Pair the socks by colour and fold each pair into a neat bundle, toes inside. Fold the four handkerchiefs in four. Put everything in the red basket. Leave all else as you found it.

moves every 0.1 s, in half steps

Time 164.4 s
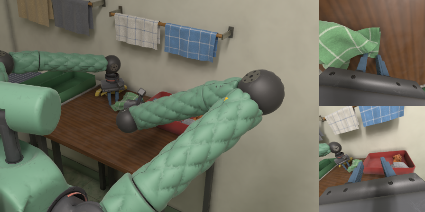C529 R487674568528512595596500472050e562606452 L440727654500600500406500466025e329650594

hold
hold
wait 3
L502496499
hold
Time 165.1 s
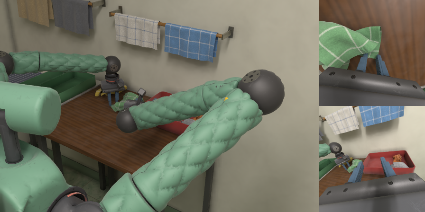C529 R487674568528512595596500472050e562606451 L440728654500600500406500466025e330650594

hold
hold
L500498497
L500500497
L500500497
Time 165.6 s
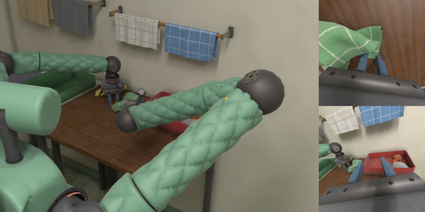C529 R487674568528512595596500472050e562606452 L440728654500600500406500466025e330650594

L500500497
L500502497
L500504497
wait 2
L500504497500502500493
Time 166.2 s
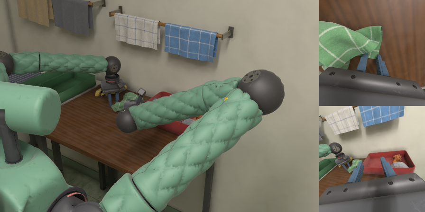C529 R487674568528512595596500472050e562606452 L440729654500600500406500466024e330650595

hold
hold
L500502497500500500493
hold
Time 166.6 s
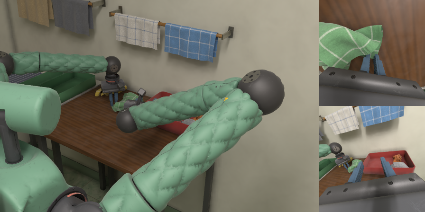C529 R487674568528512595596500472050e562607452 L440729654500600500406500467012e330651595

L499502496500500500496
hold
L499502496501498502497
hold
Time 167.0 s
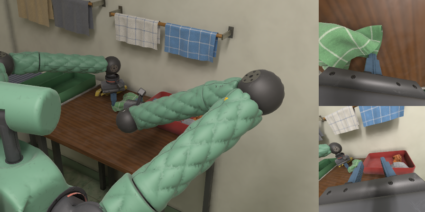C529 R487674568528512595596500472050e562606452 L440729654500600501406500466000e330651595

L500502497
hold
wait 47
L500494497
L499486498
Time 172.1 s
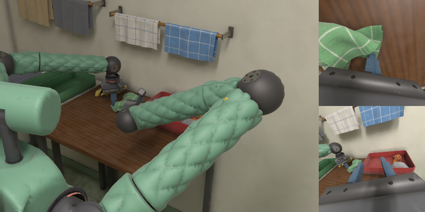C529 R487674568528512595596500472050e562606452 L440728654500600501406500466000e330650595

L499478498
L499474496
hold
L500490497
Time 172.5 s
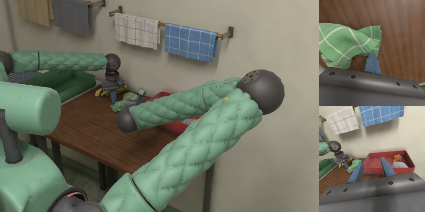C529 R487674568528512595596500472050e562606451 L440725654500600501406500466000e329649594

hold
hold
L504496499500500500540
L510496500500500500540
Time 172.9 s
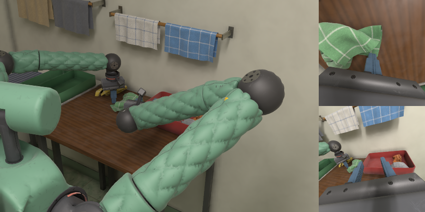C529 R487674568528512595596500472050e562606452 L440725654500600501406500466000e330649594

L516496501500500500540
L517496503500500500529
L514494502
L511496502
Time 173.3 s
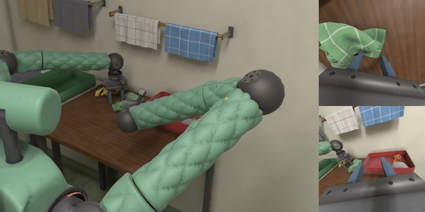C529 R487674568528512595596500472050e562606451 L443725655500600500406500466050e333650595

L507498500
L503502498
L500506497
L500512497e519510506
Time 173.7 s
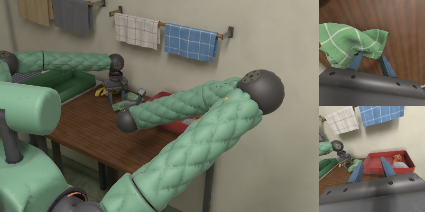C529 R487674568528512595596500472050e562606452 L444726656500600500406500466050e334650595

L500512497e519510506
L500508497e515508504
L500504497
hold
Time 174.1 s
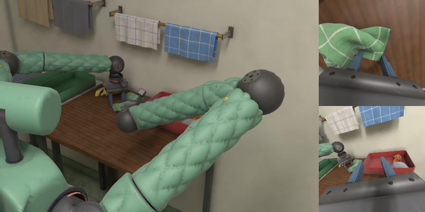C529 R487674568528512595596500472050e562606452 L444728656500600500406500466050e334650595

hold
hold
L499498498
L499500498
L500502497
L500504497
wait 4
L500504497500500500493
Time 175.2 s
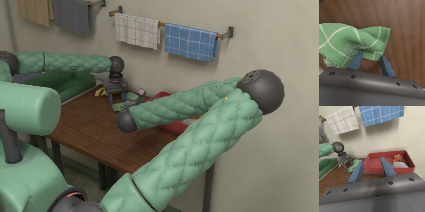C529 R487674568528512595596500472050e562606452 L444729656500600500406500466050e334651595

hold
hold
L500502497500500500493
hold
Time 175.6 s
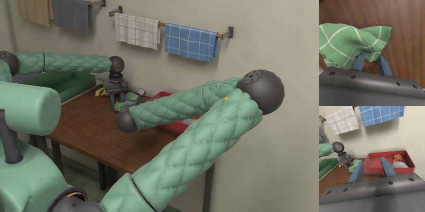C529 R487674568528512595596500472050e562606452 L444729656500600500406500466037e334651596

L498502497500500500493
hold
L500502497501500502493
L500502497
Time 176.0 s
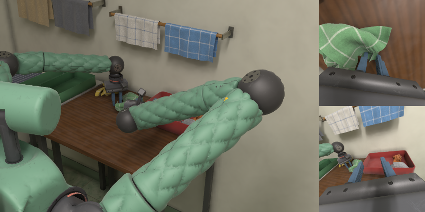C529 R487674568528512595596500472050e562606452 L444729656500600500406500466024e334651595

L500502497500500500493
hold
L498504497500500500493
hold
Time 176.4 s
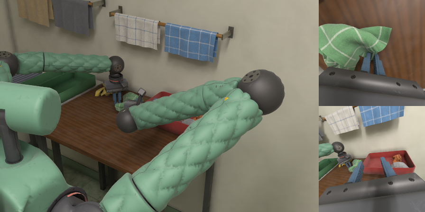C529 R487674568528512595596500472050e562606452 L444729656500600500406500466011e334651595

L500502497501500502496
L500502497
L500502497500500500497
hold
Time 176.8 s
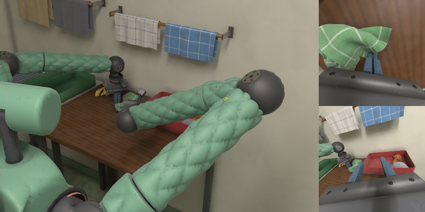C529 R487674568528512595596500472050e562606452 L444729656500600501406500466002e334651595

L498504497
hold
hold
L500502497498500501504
hold
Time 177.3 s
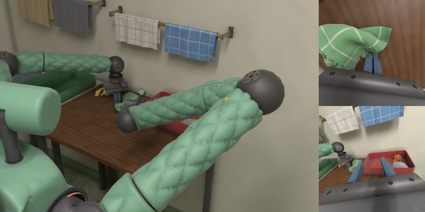C529 R487674568528512595596500472050e562606452 L444729656500600500406500466002e334651596

hold
hold
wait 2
R498498497500498500500e464454504 L498492497
R500496497e437418501 L498480497
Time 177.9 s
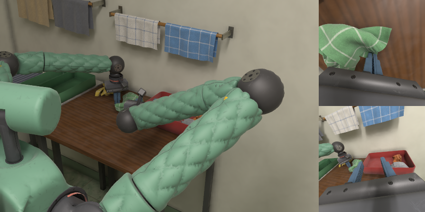C529 R487675568528512595596500472050e559603452 L444728656500600500406500466002e334651595

R499492496500498500500e469456498 L496460495
Re507506500 L497448492
L503462493
hold
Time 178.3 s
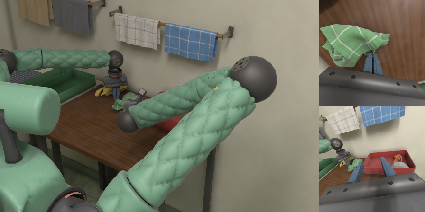C529 R487674568527512596596500473050e555597450 L444721655500600500406500466002e333648595

hold
L499496498
hold
hold
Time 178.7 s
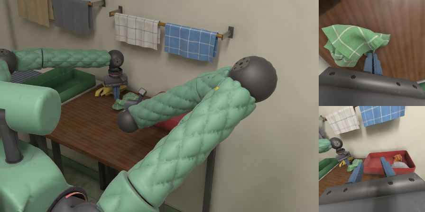C529 R487674568527512595596500473050e555597450 L444721655500600500406500466002e333648595

R504496495
L502496496
hold
R500498497
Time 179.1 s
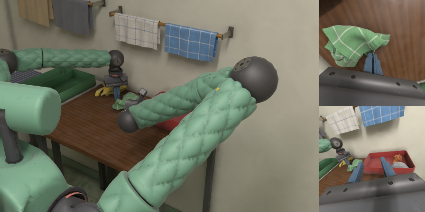C529 R488674568527512596596500473050e555597450 L444721655500600500406500466002e333648595

hold
hold
L499482496
L500464493
L497444490503502500500
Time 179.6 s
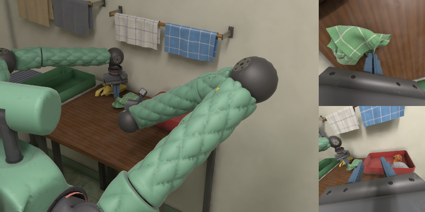C529 R488674568527512596596500473050e555597450 L444717654500600500406500466002e333647594

L498434487e510478497
L495426484e506474495
L494424482e506476495
L493424480500494500500e503476493
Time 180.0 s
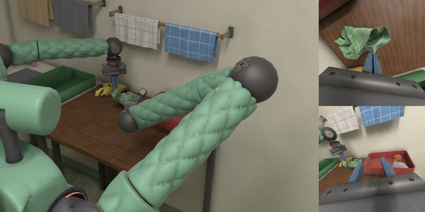C529 R488674568527512596596500473050e555597450 L443702652500600501406500467002e331641592

L492424476500488500500
L493420470500486500500
L491418464498486501500
L489418461500484500500e497470490
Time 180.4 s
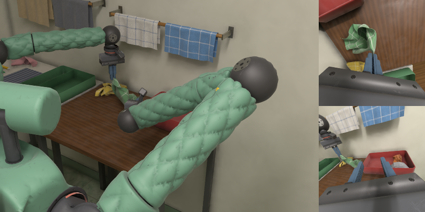C529 R488674568527512596596500473050e555597450 L441688647500600501409500459002e328635590

L488420457500484500500e493468487
L489420454500484500500e493470487
L490424453500484500500e496472488
L490430453500484500500
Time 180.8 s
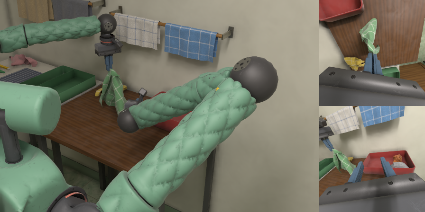C529 R488674568527512596596500473050e555597450 L439671637500600501415501447002e323628586

L489432451498482501500
L491432447498480501500
L493436446500478500500e496474488
L494436440500478500500e497472485
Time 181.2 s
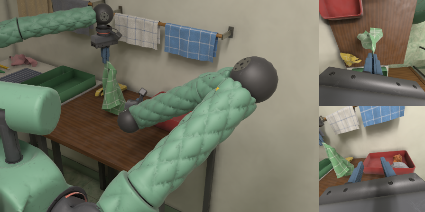C529 R488674568527512596596500473050e555597450 L437658626500600501424500435002e320622583

Re497502507 L494438437500478500500e497474485
L495442435500478500500e498476487
L495442432500478500500e498474487
L496446429500478500500e497474485
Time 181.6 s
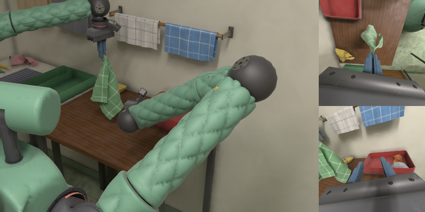C529 R488674568527512596596500473050e555596450 L436648615500600501434501425002e317616578

L498448430500478500500e501476487
L498456440498482501500e502480489
L497470455498488501500
L498484474
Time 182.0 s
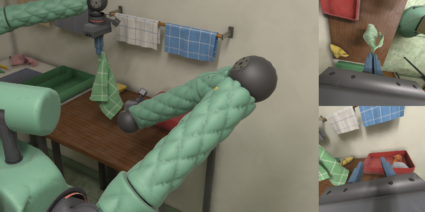C529 R488674568527512596596500473050e555597450 L435639602499600501444500417002e315611575

hold
hold
hold
L502496496
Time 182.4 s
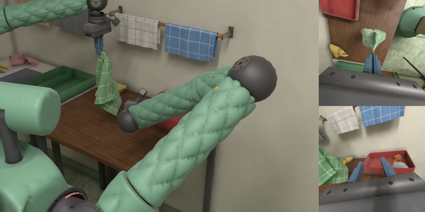C529 R488674568527512595596500473050e555597450 L435639602499600500444500417002e315611575

hold
hold
hold
hold
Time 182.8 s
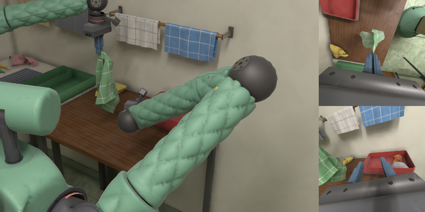C529 R488674568527512596596500473050e555597450 L435639602499600501444500417002e315611575

L500498497
L500500497
hold
hold
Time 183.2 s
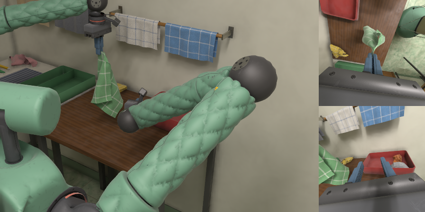C529 R488674568527512595596500473050e555597450 L435640602499600501444500417002e315611575

hold
hold
hold
hold
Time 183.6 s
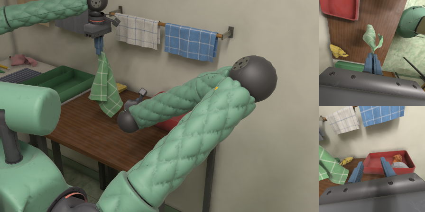C529 R488674568527512596596500473050e555597450 L435640602499600501444500417002e315611575

hold
hold
hold
hold
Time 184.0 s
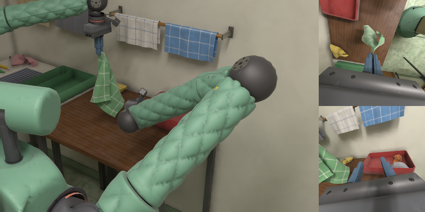C529 R488674568527512596596500473050e555597450 L435640602499600501444500417002e315611575

hold
hold
hold
hold
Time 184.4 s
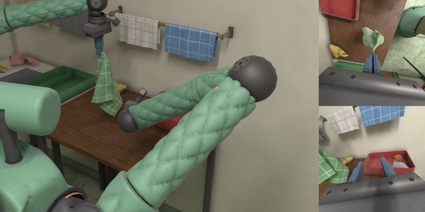C529 R488674568527512595596500473050e555597450 L435640602499600501444500417002e315611575

hold
hold
hold
hold
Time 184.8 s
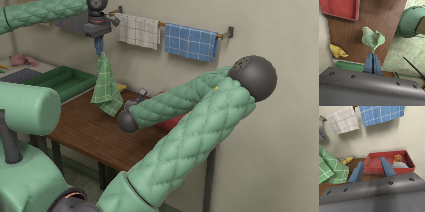C529 R488674568527512596596500473050e555597450 L435640602499600501444500417002e315611575

hold
hold
hold
hold
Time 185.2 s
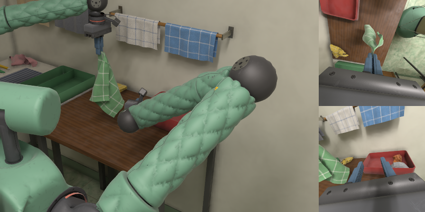C529 R488674568527512596596500473050e555597450 L435640602499600501444500417002e315611575

hold
hold
hold
hold
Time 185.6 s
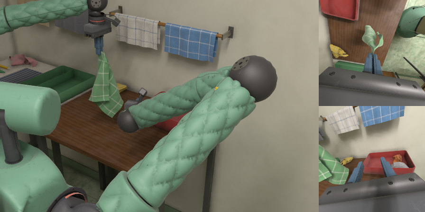C529 R488674568527512596596500473050e555597450 L435640602499600501444500417002e315611575

hold
hold
hold
hold
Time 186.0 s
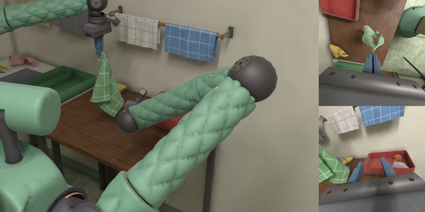C529 R488674568527512596596500473050e555597450 L435640602499600501444500417002e315611575

hold
hold
hold
hold
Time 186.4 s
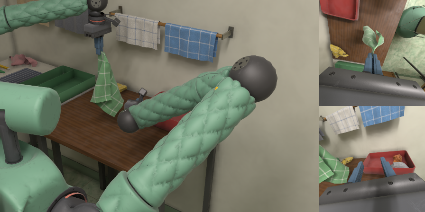C529 R488674568527512596596500473050e555597450 L435640602499600501444500417002e315611575

hold
hold
hold
hold
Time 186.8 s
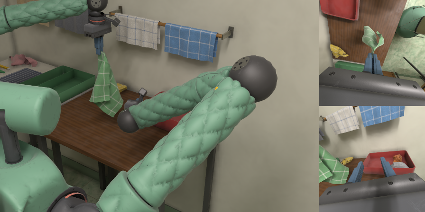C529 R488674568527512595596500473050e555597450 L435640602499600501444500417002e315611575

hold
hold
hold
hold
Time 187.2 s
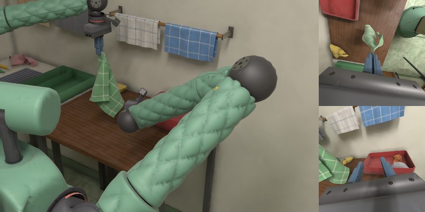C529 R488674568527512596596500473050e555597450 L435640602499600501444500417002e315611575

hold
hold
hold
hold
hold
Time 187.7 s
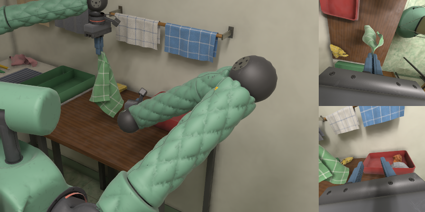C529 R488674568527512596596500473050e555597450 L435640602499600501444500417002e315611575

hold
hold
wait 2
R500498497497500507480
R500498497495502514500 L500496497500504500500
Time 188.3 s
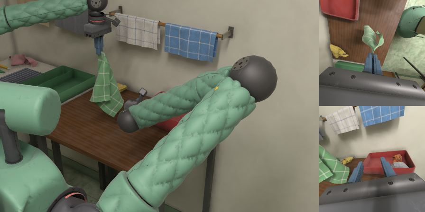C529 R488674568527513595596500473050e555597450 L435640602499600501444500417002e315611575

R500498497492504523500 L500496497500508500500
R499498496492506530500 L500496497500510500500
R499500496492508533500 L499496496500510500500
R498500497491508531500 L499496496500510500500
